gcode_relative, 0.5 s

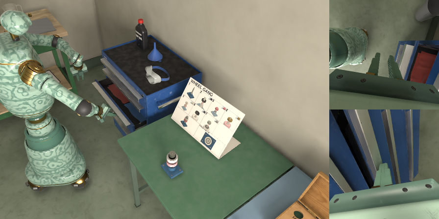R 454 -273 728, 75 0 -67, -67 1 -75, 0. L 381 97 854, 0 25 -97, 100 -2 0, 22. Base. Camera -27 -1598 2050, 42 60 -68, 82 -57 0

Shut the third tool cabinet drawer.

T1 G91 G1 X57.7 Y6.6 Z-0.8 A0.1 B-6.2 C-0.1 S0.1
